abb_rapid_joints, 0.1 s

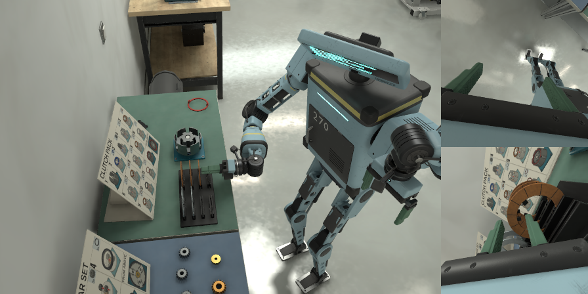R joints 41 26 -68 101 -50 -84 150, 533 -172 97, 94 -33 0, -17 -47 -87, 40. L joints 20 125 17 110 133 -101 26, 275 408 446, 0 0 -100, 0 -100 0, 110. Torso joints 513. Base. Camera 879 732 1217, -29 -63 -71, -90 43 -1
T_ROB_R: MoveAbsJ [41.2,25.7,-67.8,100.7,-50.4,-83.6,149.8], vmax, fine, tool0;
T_ROB_R: g_MoveTo 39.9;
T_ROB_L: MoveAbsJ [19.7,124.8,16.7,110.1,133.0,-101.4,26.5], vmax, fine, tool0;
T_ROB_L: g_MoveTo 110.0;
Set_torso [512.6];
Set_base [0.0,0.0,0.0];

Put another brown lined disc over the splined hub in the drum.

T_ROB_R: MoveAbsJ [42.3,25.7,-67.7,98.9,-49.5,-82.4,150.7], vmax, fine, tool0;
T_ROB_R: g_MoveTo 12.9;
Set_base [0.1,-0.3,0.0];
